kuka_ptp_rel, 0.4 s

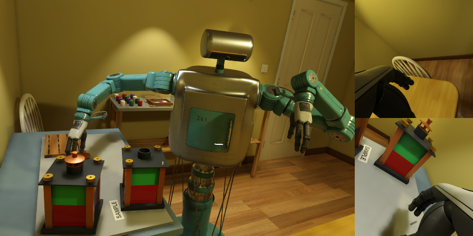R joints 118 117 -122 115 72 -44 6, 349 -525 889, 0 0 -100, 100 -3 0, 49, tips 15 15 124, 24 79 126, 7 79 125. L joints 61 65 -17 143 76 -109 58, 379 285 1100, 0 0 -100, -100 0 0, 96, tips 15 12 123, 21 -106 124, 4 -106 125. Torso joints 288. Base. Camera 1240 -11 1384, -95 -12 -29, -16 98 11

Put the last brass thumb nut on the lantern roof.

R: PTP_REL {A1 -0.07, A2 -0.04, A3 -6.60, A4 -9.19, A5 8.17, A6 8.29, A7 -13.13}
R: GRIP(48.9)
L: PTP_REL {A1 0.29, A2 -0.01, A3 0.12, A4 -0.04, A5 0.28, A6 -0.18, A7 0.02}
SET_torso({t1 -1.2})
